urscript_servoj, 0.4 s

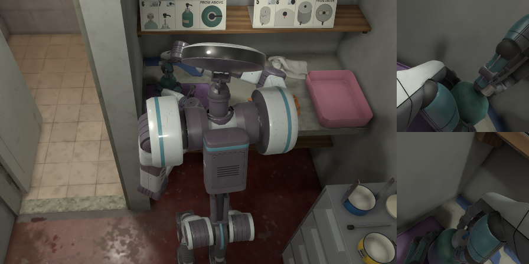R joints 81 21 -70 102 33 -82 58, 718 109 151, -1 1 -100, 97 25 -1, 33, tips 21 29 154, 34 83 155, 9 83 155. L joints 26 7 -33 104 -62 -75 150, 711 109 69, 95 -5 -31, -5 -100 0, 82, tips 22 -9 153, 30 -110 155, 6 -112 155. Torso joints 491. Base. Camera -676 232 1480, 59 -13 -80, -16 -99 4
servoj([1.4145, 0.3601, -1.2297, 1.7759, 0.5706, -1.4349, 1.0046]) # right
rq_move(184) # right
set_thumb([0.021, 0.029, 0.154]) # right
set_index([0.034, 0.083, 0.155]) # right
set_middle([0.009, 0.083, 0.155]) # right
servoj([0.4592, 0.1138, -0.5701, 1.8109, -1.0837, -1.3061, 2.6134]) # left
rq_move(80) # left
set_thumb([0.022, -0.009, 0.153]) # left
set_index([0.030, -0.110, 0.155]) # left
set_middle([0.006, -0.112, 0.155]) # left
set_torso([0.491])
set_base([0.000, 0.000, 0.0000])

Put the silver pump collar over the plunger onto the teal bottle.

servoj([1.3966, 0.2950, -1.2213, 1.7638, 0.4462, -1.6393, 1.2528]) # right
rq_move(173) # right
set_thumb([0.023, 0.028, 0.153]) # right
set_index([0.033, 0.088, 0.154]) # right
set_middle([0.009, 0.087, 0.154]) # right
servoj([0.4605, 0.1109, -0.5737, 1.8088, -1.0905, -1.3090, 2.6128]) # left
rq_move(111) # left
set_thumb([0.022, -0.024, 0.153]) # left
set_index([0.030, -0.100, 0.156]) # left
set_middle([0.006, -0.105, 0.154]) # left
set_base([0.000, 0.000, -0.0001])
